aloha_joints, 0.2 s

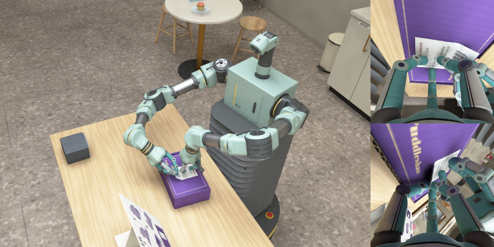R joints 71 23 -71 67 -90 102 61, 510 -17 902, -41 68 -61, -39 47 79, 1, tips 0 -13 146, 4 -1 146, -7 4 147. L joints 107 15 -116 104 -91 64 82, 449 -9 893, -3 -20 -98, 94 31 -10, 23, tips 0 20 146, 16 -10 146, -17 -10 147. Torso joints 317. Base. Camera 1201 770 2127, -51 -54 -67, -75 66 4
[1.873, 0.269, -2.031, 1.814, -1.590, 1.114, 1.423, 0.16, 0.000, 0.020, 0.146, 0.016, -0.010, 0.146, -0.017, -0.010, 0.147, 1.245, 0.408, -1.232, 1.175, -1.578, 1.783, 1.073, 0.01, 0.000, -0.013, 0.146, 0.004, -0.001, 0.146, -0.007, 0.004, 0.147, 0.317, 0.000, 0.000, 0.000]

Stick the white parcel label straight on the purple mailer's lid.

[1.865, 0.269, -2.034, 1.813, -1.594, 1.108, 1.425, 0.18, 0.000, 0.020, 0.147, 0.018, -0.010, 0.147, -0.017, -0.010, 0.147, 1.252, 0.406, -1.233, 1.169, -1.577, 1.789, 1.072, 0.02, 0.000, -0.015, 0.146, 0.006, 0.001, 0.146, -0.008, 0.005, 0.147, 0.317, 0.000, 0.000, 0.000]
